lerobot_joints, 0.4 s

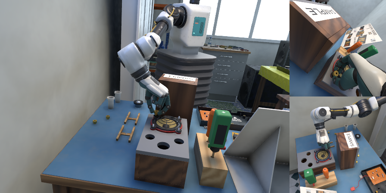R joints 44 42 55 67 -95 -74, 508 -496 140, 0 0 -100, 56 83 0, 13, tips 15 33 123, 23 63 125, 6 61 124, -10 42 56, -22 42 51. Torso joints 391. Base. Camera 1092 -833 456, -84 41 -36, 41 91 7
{"j1.pos": 44.0, "j2.pos": 42.2, "j3.pos": 54.6, "j4.pos": 66.6, "j5.pos": -95.2, "j6.pos": -73.5, "grip.pos": 14, "thumb_x.pos": 14.9, "thumb_y.pos": 33.3, "thumb_z.pos": 123.2, "index_x.pos": 23.5, "index_y.pos": 62.5, "index_z.pos": 125.2, "middle_x.pos": 6.0, "middle_y.pos": 60.9, "middle_z.pos": 123.8, "ring_x.pos": -9.8, "ring_y.pos": 42.4, "ring_z.pos": 55.8, "little_x.pos": -21.8, "little_y.pos": 41.7, "little_z.pos": 50.9, "t1.pos": 391.4, "forward.pos": 0.0, "left.pos": 0.0, "turn_left.pos": 0.0}

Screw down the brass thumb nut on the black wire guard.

{"j1.pos": 29.4, "j2.pos": 47.1, "j3.pos": 73.2, "j4.pos": 68.8, "j5.pos": -81.1, "j6.pos": -46.5, "grip.pos": 0, "thumb_x.pos": 18.5, "thumb_y.pos": 61.9, "thumb_z.pos": 111.1, "index_x.pos": 21.6, "index_y.pos": 47.1, "index_z.pos": 119.2, "middle_x.pos": 5.0, "middle_y.pos": 48.3, "middle_z.pos": 118.3, "ring_x.pos": -9.7, "ring_y.pos": 40.5, "ring_z.pos": 60.5, "little_x.pos": -20.8, "little_y.pos": 39.5, "little_z.pos": 55.5, "t1.pos": 391.4, "forward.pos": 0.0, "left.pos": 0.1, "turn_left.pos": 0.0}
